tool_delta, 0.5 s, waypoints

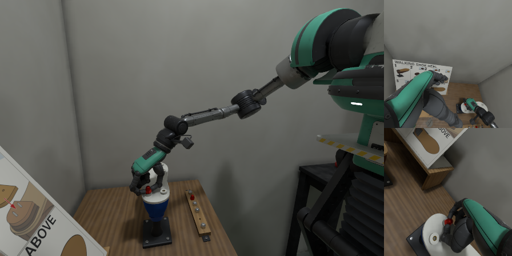R -125 326 494, 1 100 1, -84 1 -55, 4, tips 18 33 106, 19 61 108, 6 43 64, -9 41 57, -21 40 52. L -38 -151 228, -13 68 72, 85 -29 43, 96, tips 15 12 123, 21 -106 124, 4 -106 125, -13 -107 122, -28 -104 102. Base. Camera 494, 1 24 97, 100 -2 0

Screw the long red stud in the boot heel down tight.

R502498501500501624496t501505498i501492496m500502499r499502499l500502499 L500501500500500500500 B500500500
